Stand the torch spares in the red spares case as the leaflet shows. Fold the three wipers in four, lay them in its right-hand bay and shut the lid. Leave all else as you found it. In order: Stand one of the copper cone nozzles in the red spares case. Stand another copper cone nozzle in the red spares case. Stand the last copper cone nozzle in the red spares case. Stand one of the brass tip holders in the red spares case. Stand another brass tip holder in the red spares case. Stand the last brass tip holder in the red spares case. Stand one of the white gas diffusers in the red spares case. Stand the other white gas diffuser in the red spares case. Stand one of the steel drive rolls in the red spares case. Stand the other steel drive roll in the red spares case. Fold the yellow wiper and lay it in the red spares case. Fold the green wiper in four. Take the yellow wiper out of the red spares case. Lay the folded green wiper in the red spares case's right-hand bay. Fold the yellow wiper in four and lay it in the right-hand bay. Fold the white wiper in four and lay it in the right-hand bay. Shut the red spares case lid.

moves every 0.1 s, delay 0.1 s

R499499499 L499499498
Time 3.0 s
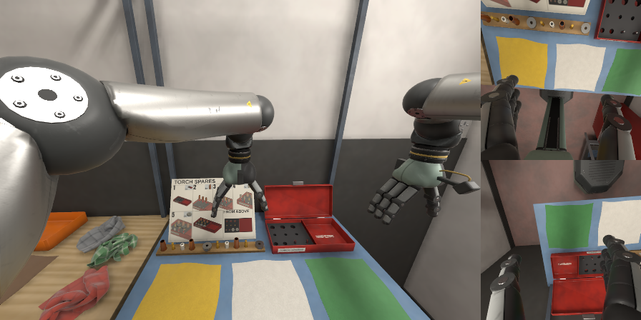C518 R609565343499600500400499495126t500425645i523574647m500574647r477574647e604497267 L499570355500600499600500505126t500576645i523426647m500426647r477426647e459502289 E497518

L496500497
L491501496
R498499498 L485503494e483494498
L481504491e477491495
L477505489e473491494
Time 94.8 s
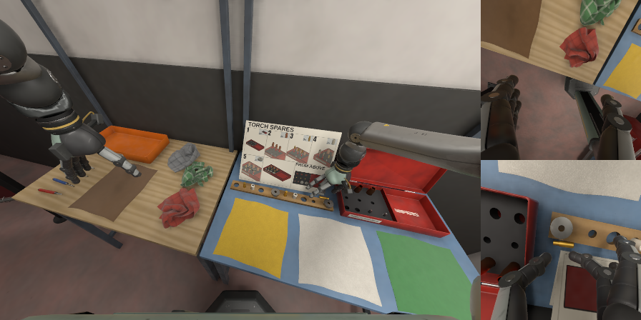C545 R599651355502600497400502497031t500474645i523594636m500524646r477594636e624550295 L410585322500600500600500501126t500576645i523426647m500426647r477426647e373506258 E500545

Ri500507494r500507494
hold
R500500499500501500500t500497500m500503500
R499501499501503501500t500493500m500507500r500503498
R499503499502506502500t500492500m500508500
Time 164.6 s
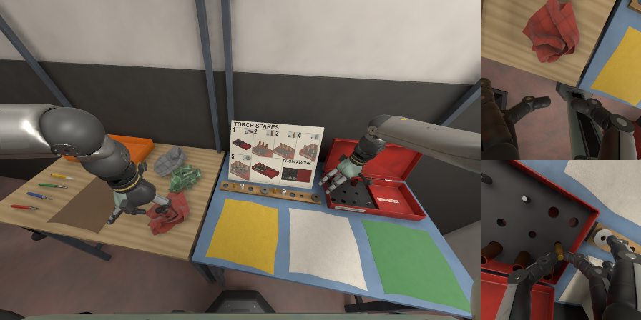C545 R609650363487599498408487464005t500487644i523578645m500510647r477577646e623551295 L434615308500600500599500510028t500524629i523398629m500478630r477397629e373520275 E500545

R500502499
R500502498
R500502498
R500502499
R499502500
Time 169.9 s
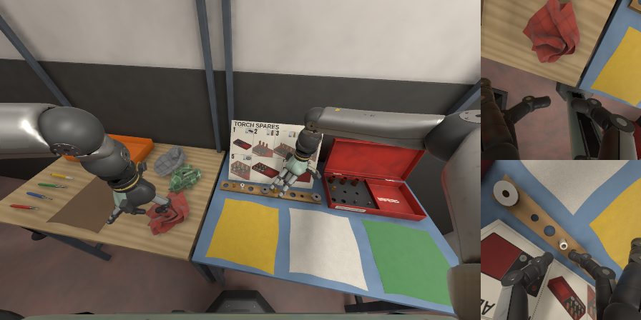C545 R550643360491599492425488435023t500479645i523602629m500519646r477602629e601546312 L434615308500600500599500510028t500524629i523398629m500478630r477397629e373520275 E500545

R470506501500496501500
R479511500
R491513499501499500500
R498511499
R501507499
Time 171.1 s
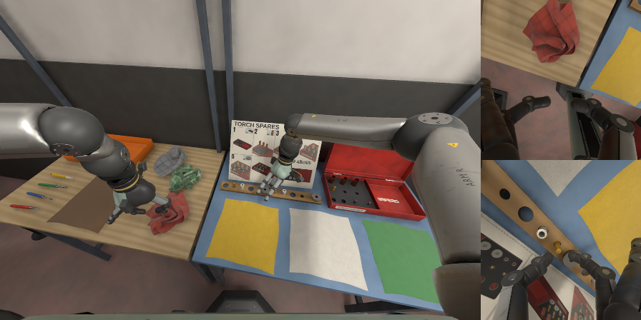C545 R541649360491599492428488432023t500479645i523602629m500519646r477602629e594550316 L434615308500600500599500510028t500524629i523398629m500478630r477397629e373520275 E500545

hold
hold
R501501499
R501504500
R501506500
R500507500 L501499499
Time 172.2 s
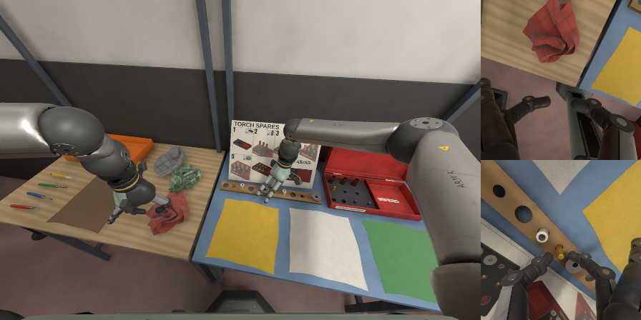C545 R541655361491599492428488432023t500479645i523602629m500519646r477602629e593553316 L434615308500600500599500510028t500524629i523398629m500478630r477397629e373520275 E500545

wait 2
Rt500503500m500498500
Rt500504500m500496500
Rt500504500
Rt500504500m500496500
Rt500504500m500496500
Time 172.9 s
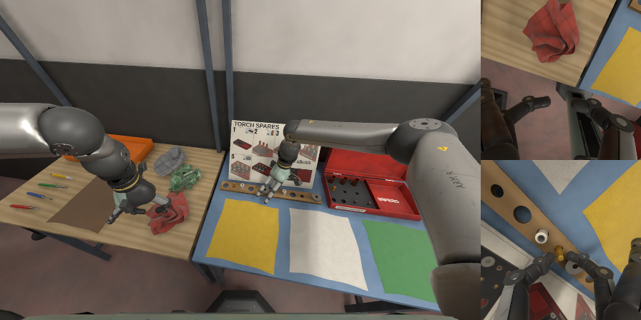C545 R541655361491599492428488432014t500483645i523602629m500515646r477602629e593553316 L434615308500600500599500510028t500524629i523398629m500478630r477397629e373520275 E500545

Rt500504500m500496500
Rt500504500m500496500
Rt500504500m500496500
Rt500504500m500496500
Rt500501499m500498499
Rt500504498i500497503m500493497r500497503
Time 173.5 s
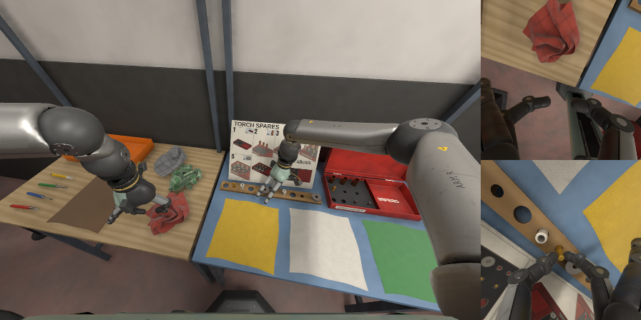C545 R541655361491599492428488432007t500487645i523602629m500512647r477602629e593553316 L434615308500600500599500510028t500524629i523398629m500478630r477397629e373520275 E500545

Rt500507497i500494505m500488495r500494505
Rm500488495
Rt500508497i500494505m500488495r500494505
Ri500494505r500494505
Rt500508497i500493505r500493505
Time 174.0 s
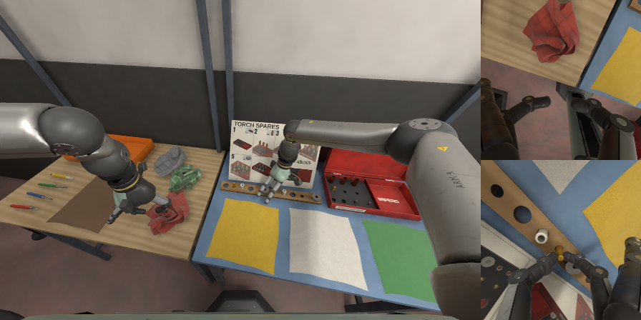C545 R541655361491599492428488432005t500487645i523596634m500510646r477596635e593553316 L434615308500600500599500510028t500524629i523398629m500478630r477397629e373520275 E500545

Ri500493505r500493505
Ri500494504
Ri500493504r500495503
hold
hold
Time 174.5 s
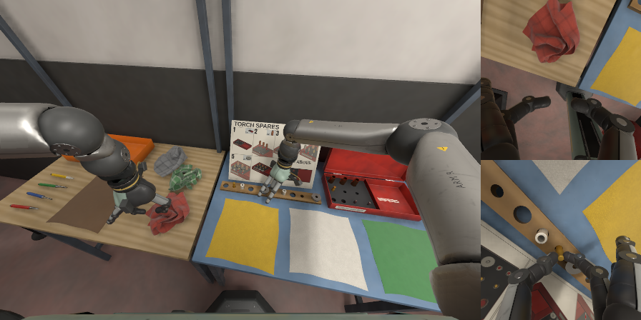C545 R541655361491599492428488432005t500488644i523586641m500510646r477588641e593553316 L434615308500600500599500510028t500524629i523398629m500478630r477397629e373520275 E500545

Ri500496502r500497502
hold
Ri500496502r500497501
Ri500497501r500499500
R501498499
R501494499i500497501r500497501e498494501
R500490499
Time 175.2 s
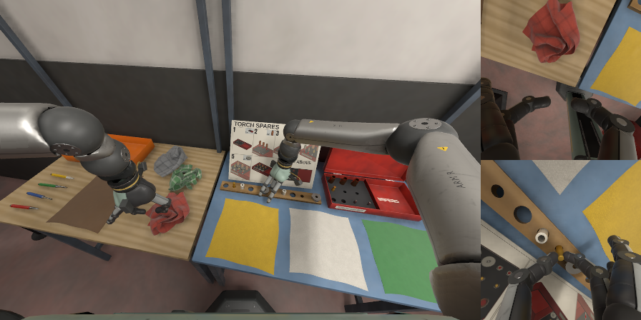C545 R541654361491599492428488432005t500488644i523579644m500510646r477583643e593552316 L434615308500600500599500510028t500524629i523398629m500478630r477397629e373520275 E500545

R500487499
R500484499r500497501
R501480499
R503478499
R505476499
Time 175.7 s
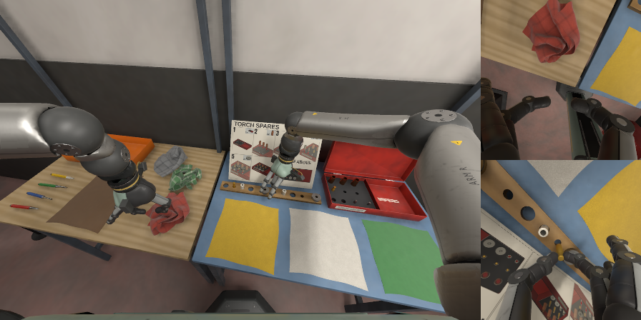C545 R541645361491599492428488432005t500488644i523578645m500510646r477578645e595547315 L434615308500600500599500510028t500524629i523398629m500478630r477397629e373520275 E500545

R512479499
R523488499
R531495499
R533498498
R533499499
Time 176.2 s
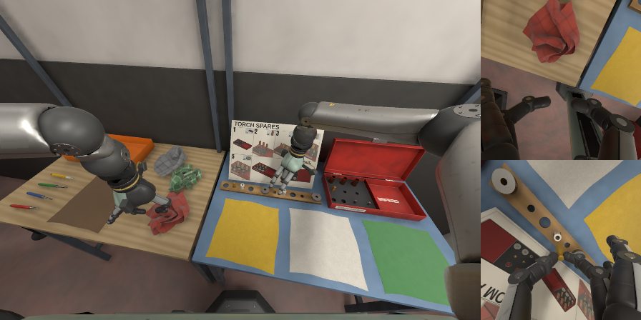C545 R553639361491599492428488432005t500488644i523578645m500510646r477578645e603544311 L434615308500600500599500510028t500524629i523398629m500478630r477397629e373520275 E500545

R534499499
R534499498e515497490
R534499498e514496490
R533499499
R533499499
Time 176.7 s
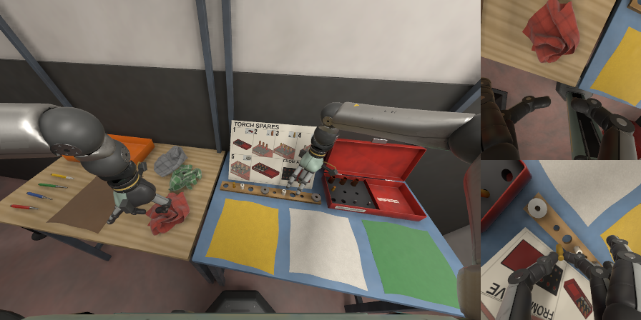C545 R572639361491599492428488432005t500488644i523578645m500510646r477578645e612543305 L434615308500600500599500510028t500524629i523398629m500478630r477397629e373520275 E500545

R532500499
R533500499
R533499498
R533499498
R533499498
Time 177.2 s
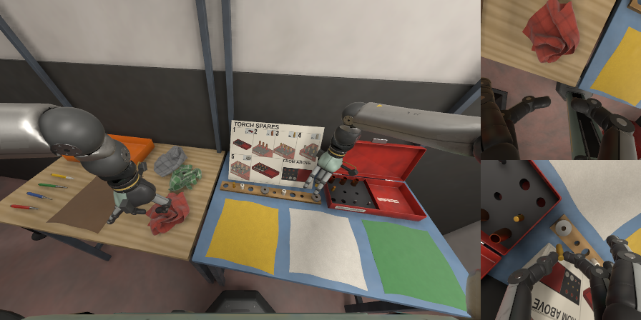C545 R590640361491599492428488432005t500488644i523578645m500510646r477578645e618543300 L434615308500600500599500510028t500524629i523398629m500478630r477397629e373520275 E500545

R533499499
R532499499
R532499499e504499496
R533499499e503499497
R533499499501500499500e502500498
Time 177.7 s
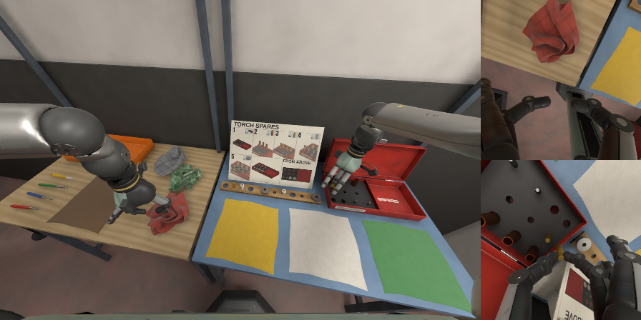C545 R608640361491599493428488432005t500488644i523578645m500510646r477578645e621544297 L434615308500600500599500510028t500524629i523398629m500478630r477397629e373520275 E500545

R531499498e501501499
R529499498e499501501
R523503498
R517509499
R510512499
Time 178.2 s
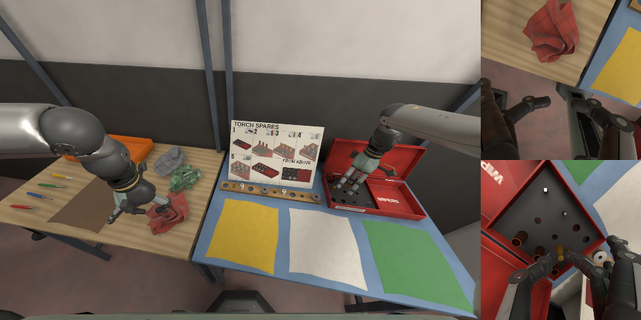C545 R622642361491599493428489432005t500488644i523578645m500510646r477578645e622545296 L434615308500600500599500510028t500524629i523398629m500478630r477397629e372520275 E500545

R505513499
R501512498
R499509499
R499505499
hold
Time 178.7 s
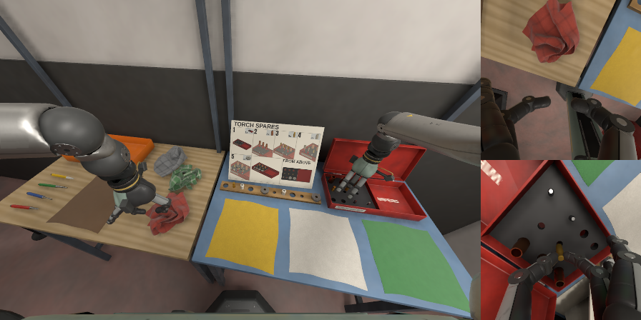C545 R623648361491599493428489432005t500488644i523578645m500510646r477578645e621548297 L434615308500600500599500510028t500524629i523398629m500478630r477397629e373520275 E500545

hold
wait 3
R498499498
hold
hold
hold
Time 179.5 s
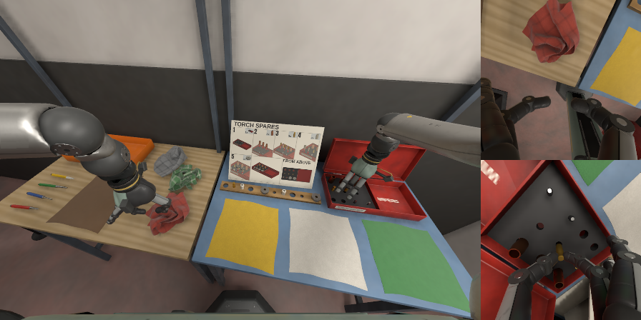C545 R623648361491599493428489432005t500488644i523578645m500510646r477578645e622548297 L434615308500600500599500510028t500524629i523398629m500478630r477397629e373520275 E500545

hold
R499501498501500500500
R499502498502500500500
R499502498
R499502499
R499503499
R499503499
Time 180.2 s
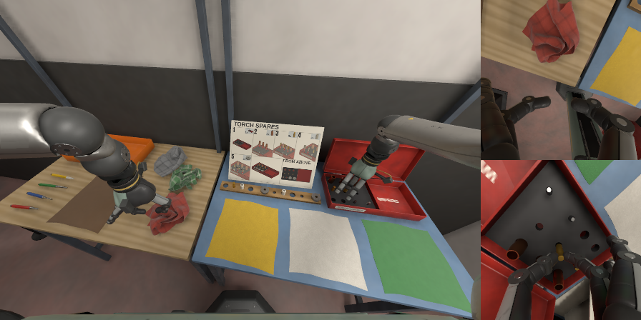C545 R623650361491600495428490432005t500488644i523578645m500510646r477578645e623549296 L434615308500600500599500510028t500524629i523398629m500478630r477397629e373520275 E500545

R499502499
R500502498
R500502498
R499502498
R499502499
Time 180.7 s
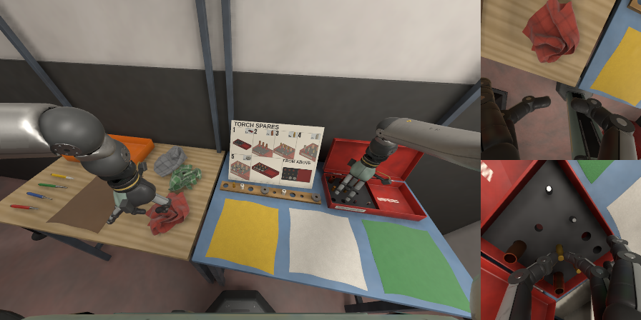C545 R623652361491599495428490432005t500488644i523578645m500510646r477578645e623550296 L434615308500600500599500510028t500524629i523398629m500478630r477397629e373520275 E500545

R499503499
R499503499
R499502499
R499502499e498508502
R500501499
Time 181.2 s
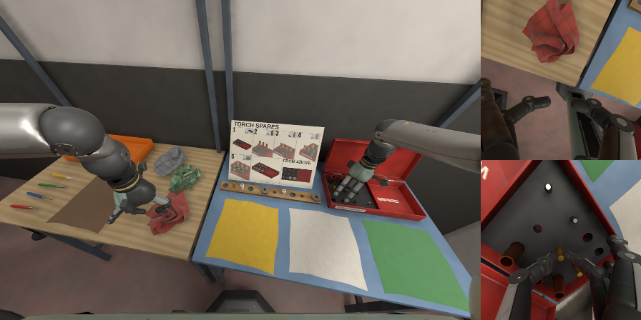C545 R623654361491600495428490432005t500488644i523578645m500510646r477578645e622552296 L434615308500600500599500510028t500524629i523398629m500478630r477397629e373520275 E500545

hold
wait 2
R499499499t500504499m500494498
Rt500499500m500499500
Rm500501500
hold
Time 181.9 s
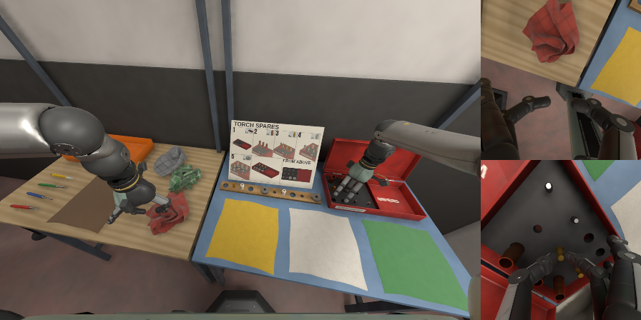C545 R623654361491599495428490432007t500486645i523578645m500511647r477578645e622552296 L434615308500600500599500510028t500524629i523398629m500478630r477397629e373520275 E500545

Rt500499499m500501499
Rm500501500
Rt500495500i500502499m500505500r500502499
Rt500494500i500512494m500506500r500512494
Ri500514492r500517491
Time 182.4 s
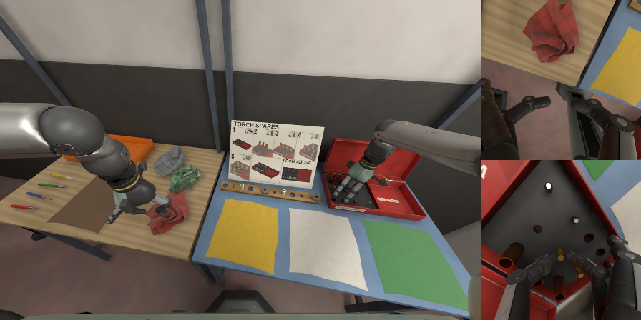C545 R623654361491599495428490432013t500484644i523579645m500514646r477579644e622552296 L434615308500600500599500510028t500524629i523398629m500478630r477397629e373520275 E500545

Ri500514492r500514492
Ri500513491r500513491
Ri500511492
Ri500508493r500507494
Ri500505496r500504496
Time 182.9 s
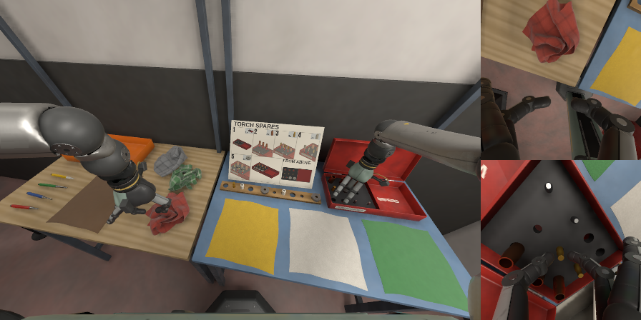C545 R623654361491599495428490432021t500480644i523599632m500518646r477599632e622552296 L434615308500600500599500510028t500524629i523398629m500478630r477397629e373520275 E500545

hold
Rr500504496
Rr500504496
Rr500504496
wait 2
R499494498
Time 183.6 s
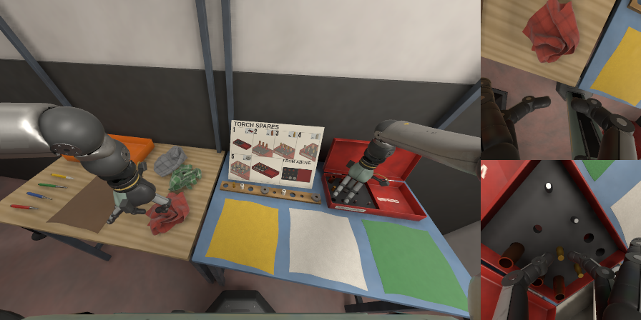C545 R623654361491599495428490432021t500480644i523602629m500518646r477598633e622552296 L434615308500600500599500510028t500524629i523398629m500478630r477397629e373520275 E500545

R499489498r500504496
R499485499
R498482499
R492480499
R485481499r500504496
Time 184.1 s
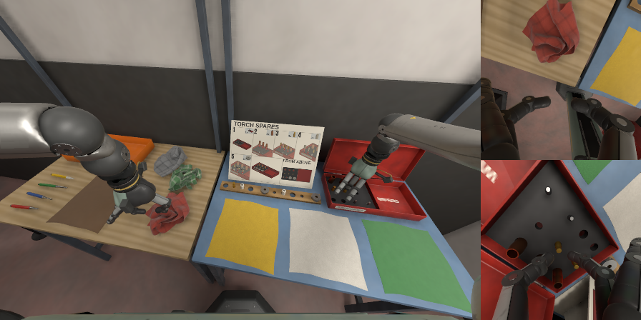C545 R621646361491600495428490431021t500480644i523602629m500518646r477598633e624548295 L434615308500600500599500510028t500524629i523398629m500478630r477397629e372520275 E500545

R476488498
R468494498499500500500
R462498497
R458499497499500501500r500506494
R456499497499500501500
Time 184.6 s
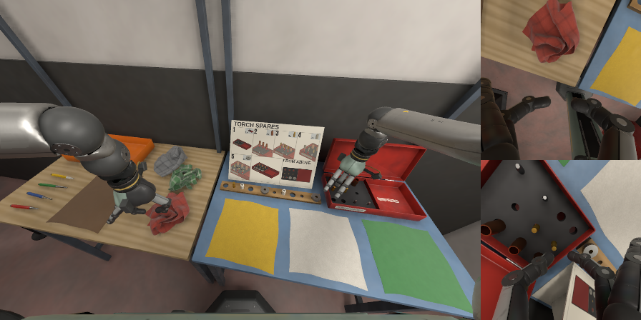C545 R604643360491599494428489432021t500480644i523602629m500518646r477598633e623547296 L434615308500600500599500510028t500524629i523398629m500478630r477397629e373520275 E500545

R456499498e488498512
R456499498499500500500r500504496
R456499499
R456499500
R457499502
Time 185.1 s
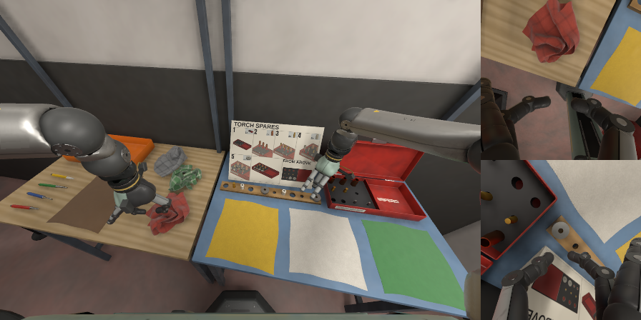C545 R580643360492599492428489432021t500480644i523602629m500518646r477599633e616547302 L434615308500600500599500510028t500524629i523398629m500478630r477397629e373520275 E500545

R456499503
R456499504r500504496
R457499504500500501500e475500517
R457499503e472498517
R456498503e470497517
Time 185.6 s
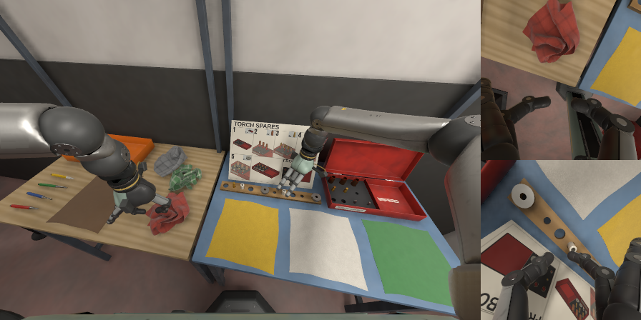C545 R556643362491599492428488432021t500480644i523602629m500518646r477598633e603547311 L434615308500600500599500510028t500524629i523398629m500478630r477397629e373519275 E500545

R456499504r500504496e466495517
R458500504e467496515
R457499504
R457498504
R457499503r500506494
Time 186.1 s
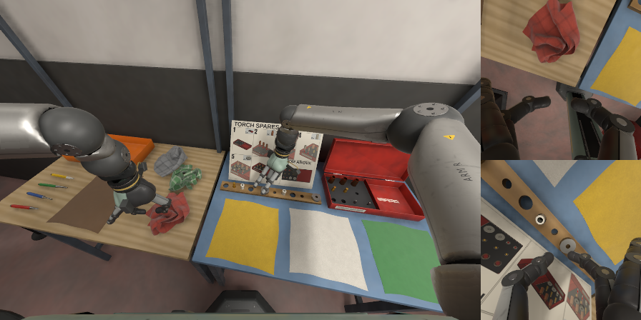C545 R531643364491599492428488432021t500480644i523602629m500518646r477598633e585546319 L434615308500600500599500510028t500524629i523398629m500478630r477397629e373520275 E500545

R458499503
R458499503r500504496
R458499504r500504496
R459499503
R463499503r500504496
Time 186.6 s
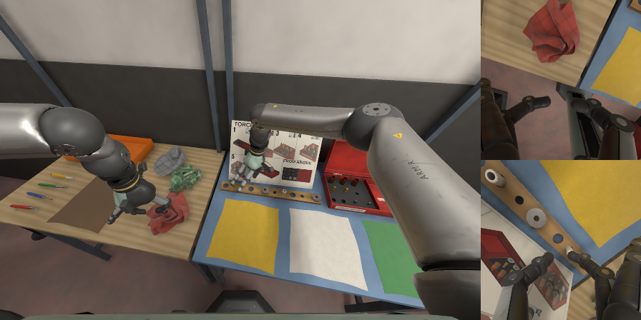C545 R508643366491599491428488432021t500480644i523602629m500518646r477598633e565549323 L434615308500600500599500510028t500524629i523398629m500478630r477397629e373520275 E500545

R467499503
R471500502
R475501501
R483506501r500504496
R491512500
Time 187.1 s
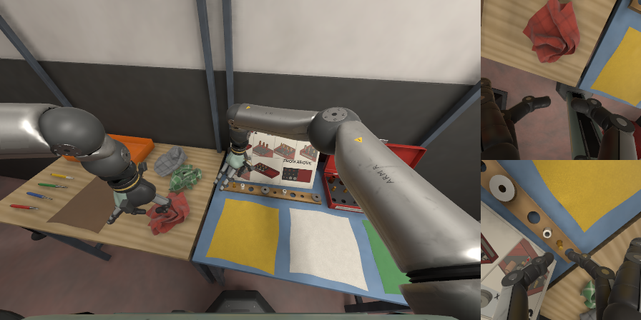C545 R493644368491599491428487432021t500480644i523602629m500518646r477598633e548551322 L434615308500600500599500510028t500524629i523398629m500478630r477397629e374519275 E500545

R498513499
R501510499501500500500
R501505499r500506494
R501501498
hold
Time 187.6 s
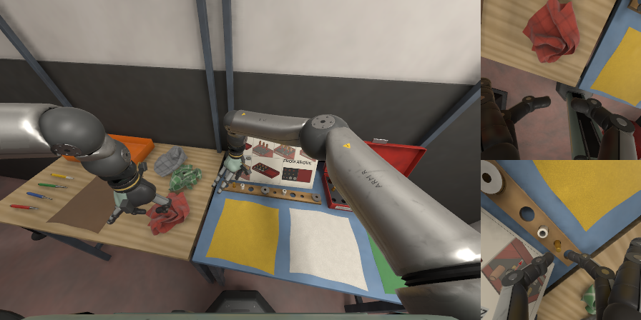C545 R492649368491599492428488432021t500480644i523602629m500518646r477599632e547554322 L434615308500600500599500510028t500524629i523398629m500478630r477397629e373519275 E500545

Rr500504496
hold
hold
R502499499
R503500498
Rr500504496
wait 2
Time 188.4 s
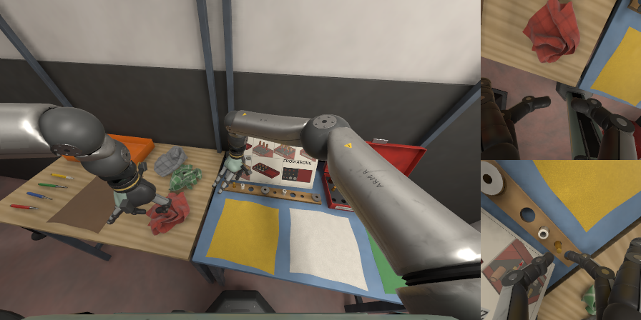C545 R492649368491599492428488432021t500480644i523602629m500518646r477598633e547554322 L434615308500600500599500510028t500524629i523398629m500478630r477397629e373519275 E500545

R501501499
R502503500r500504496
R502506500
R501507499
R501507498
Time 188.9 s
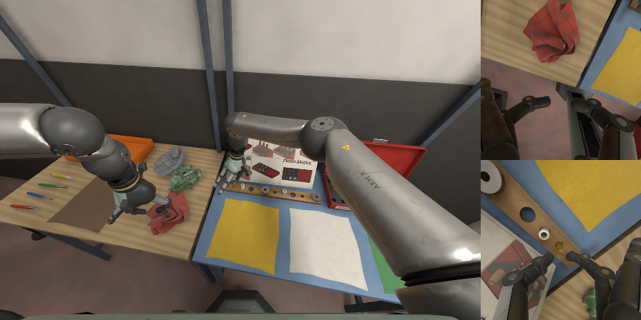C545 R492652368491599492428488432021t500480644i523602629m500518646r477598633e546556322 L434615308500600500599500510028t500524629i523398629m500478630r477397629e373519275 E500545

R501507498r500504496
R501507498
R501505498r500506494
hold
hold
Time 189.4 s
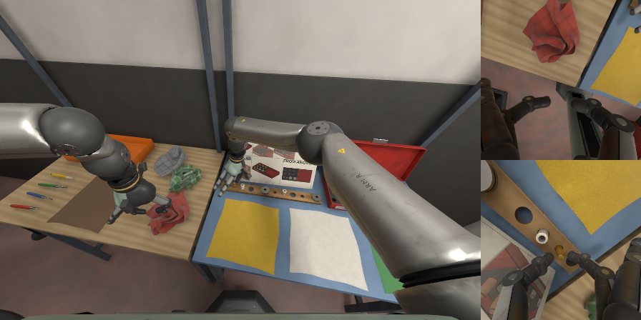C545 R492655368491599492428488432021t500480644i523602629m500518646r477599632e546558321 L434615308500600500599500510028t500524629i523398629m500478630r477397629e373519275 E500545

R501499499r500504496
hold
Rt500501500m500499500
Rt500504500m500496500
hold
Rm500496500r500504496
Rt500504500m500496500
Rt500504500m500496500
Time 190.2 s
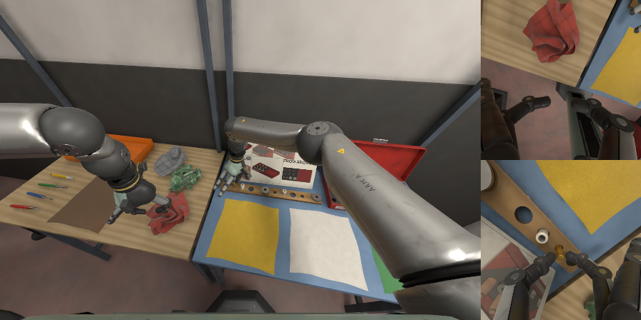C545 R492655368491599492428488432013t500483644i523602629m500514646r477598633e545558321 L434615308500600500599500510028t500524629i523398629m500478630r477397629e373519275 E500545

Rm500496500
Rt500504500m500496500
Rt500504500m500496500
Rt500502499m500496498r500504496
Rt500504498i500497502m500492496r500502498
Rt500507497i500494505m500487494r500498502
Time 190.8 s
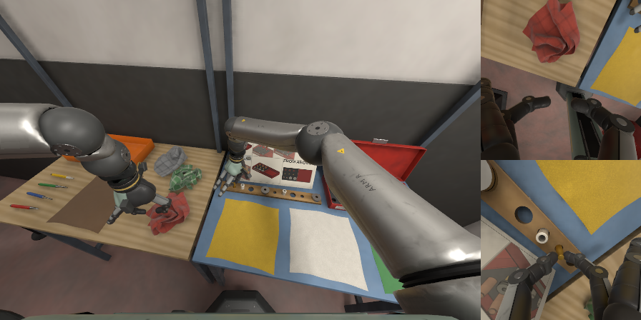C545 R492655368491599492428488432006t500486645i523602630m500511646r477598633e545558321 L434615308500600500599500510028t500524629i523398629m500478630r477397629e373519275 E500545

Ri500493505m500489495r500495504
Rt500508497i500494505m500489495r500495504
Ri500494505r500495504
Ri500493504r500496503
Ri500493505r500497502
